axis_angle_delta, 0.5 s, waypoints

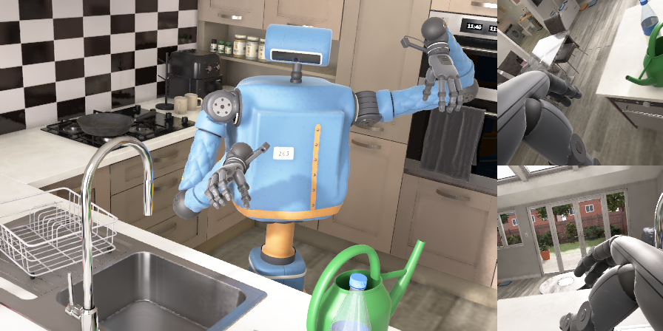R 518 -291 352, 84 12 -53, 38 -83 40, 52, tips 17 12 123, 27 81 125, 6 81 125, -16 81 121. L 339 323 565, 0 0 -100, -100 0 0, 96, tips 17 13 122, 29 -106 123, 6 -107 125, -18 -107 121. Camera 1851 -603 935, -91 23 -34, 22 97 7

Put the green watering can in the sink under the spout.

right position: 7.0 8.2 -0.4; rotation: -0.25 0.37 0.90 32.9; thumb: 0.0 0.0 0.0; index: 0.0 0.0 0.0; middle: 0.0 0.0 0.0; ring: 0.0 0.1 0.0
left position: 0.0 0.0 0.0
